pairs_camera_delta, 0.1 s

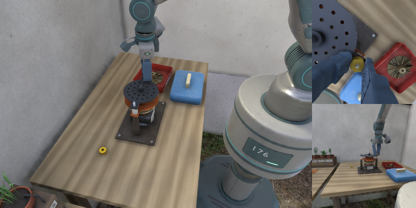R -37 -118 776, -1 67 74, -12 -74 67, 24. Base. Camera 620, 0 -72 -69

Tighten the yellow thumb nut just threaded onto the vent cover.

position x=-1 y=-1 z=+0 rotation rx=+0.1 ry=+0.0 rz=-0.1 grip=+10 | base forward=+0 left=+0 turn_left=+0.0
